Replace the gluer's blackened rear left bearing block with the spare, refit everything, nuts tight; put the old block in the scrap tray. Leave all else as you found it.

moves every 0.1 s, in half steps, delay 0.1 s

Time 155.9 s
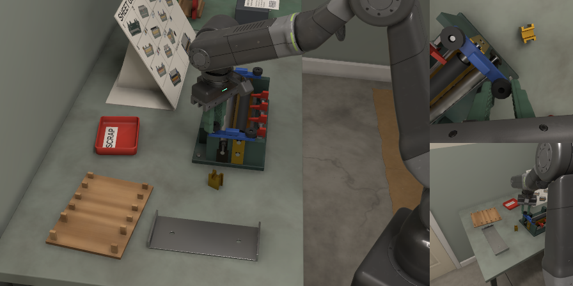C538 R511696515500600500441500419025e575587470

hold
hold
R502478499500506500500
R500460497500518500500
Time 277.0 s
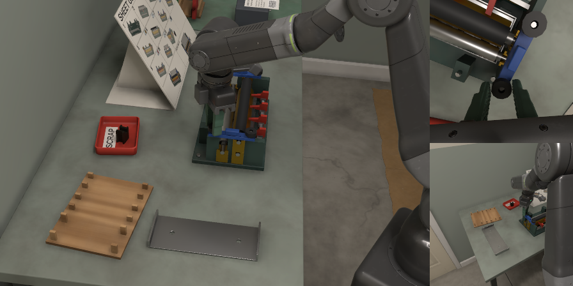C538 R511698515500600500558500419029e575588470

R503500500500378500500
R503498500500378500500
R503498500500378500500
R503498500500378500500
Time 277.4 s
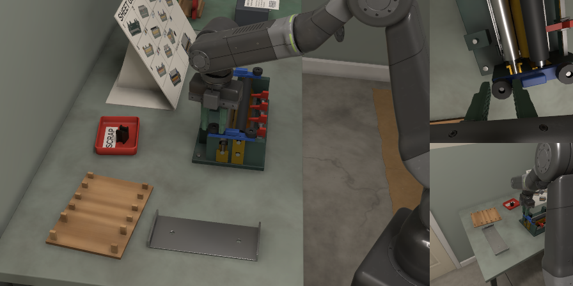C538 R511698515500600500600500495029e575588470

R503500500500378500500
R503498500500378500500
R503498500500378500500
R503498500500378500500
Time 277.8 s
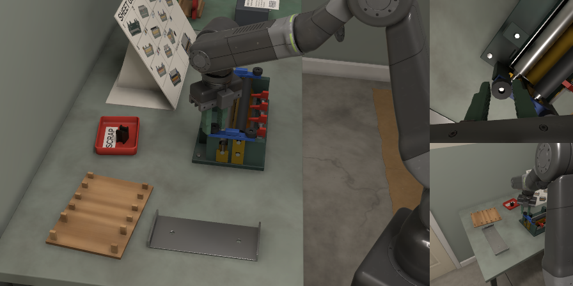C538 R511698515500600500566500575029e575588470

R503500500500378500500
R503500500500378500500
R503498500500378500500
R503498500500378500500
